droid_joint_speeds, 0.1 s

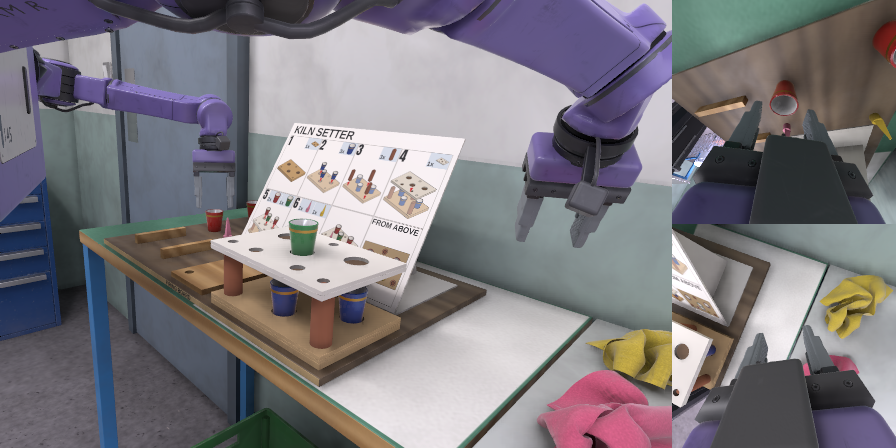R joints 105 43 64 59 -28 -69 -31, 696 -288 186, 34 45 -83, 80 -60 0, 52. L joints 54 88 117 108 69 95 -107, 425 406 81, -2 -21 -98, 99 -12 0, 60. Torso joints 749. Base. Camera 246 -637 307, 42 87 -25, 91 -42 6

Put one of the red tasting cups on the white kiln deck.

[0.00, 0.01, 0.00, 0.01, 0.00, 0.00, 0.00, 0.44, -0.06, -0.02, -0.11, -0.05, 0.03, -0.20, 0.03, 0.36, 0.000, 0.000, 0.000, 0.00]
